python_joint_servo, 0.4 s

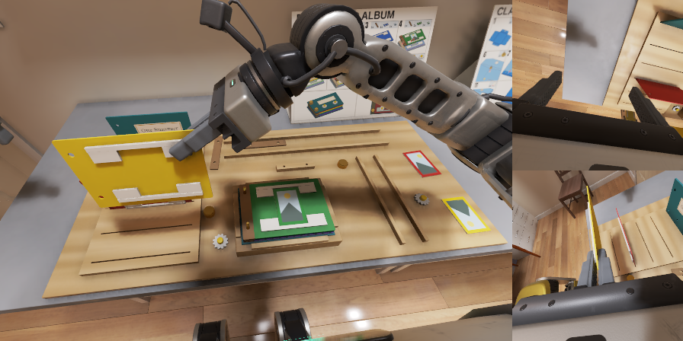R joints 65 32 -59 122 -86 60 -1, 330 64 254, -9 83 -55, 98 -3 -21, 5. L joints 106 72 -97 89 -85 99 16, 434 435 215, 0 0 -100, -1 -100 0, 110. Torso joints 398. Base. Head -7 52. Camera 114 -9 464, 61 -8 -79, -12 -99 0
right.servo_j([1.142, 0.562, -1.036, 2.121, -1.493, 1.044, -0.023])
right.gripper.move(0.005)
left.servo_j([1.847, 1.259, -1.687, 1.555, -1.485, 1.722, 0.284])
left.gripper.move(0.110)
torso.move(0.398)
base.move(0.000, 0.000, 0.000)
head.move(-0.123, 0.904)

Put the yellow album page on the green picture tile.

right.servo_j([0.981, 0.757, -0.930, 1.897, -0.960, 1.268, -0.084])
right.gripper.move(0.000)
